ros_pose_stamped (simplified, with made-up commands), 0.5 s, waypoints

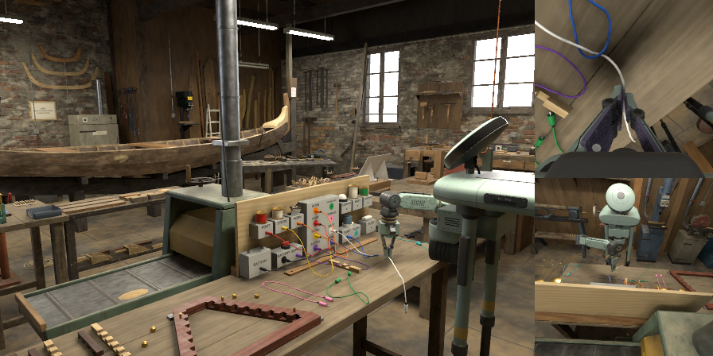R 491 -32 67, 0 0 -100, -75 -66 0, 3. Base. Camera -389 1554 698, 71 -69 -16, -70 -72 -2
pose: {position: {x: 0.4909, y: -0.0325, z: 0.0675}, orientation: {x: -0.910, y: 0.414, z: -0.001, w: 0.002}}
gripper: {position: 0.0032}
base: {forward: 0.0000, left: 0.0000, turn_left: 0.000}

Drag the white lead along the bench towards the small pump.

pose: {position: {x: 0.5350, y: -0.1905, z: 0.0936}, orientation: {x: -0.910, y: 0.415, z: 0.000, w: -0.001}}
gripper: {position: 0.0000}
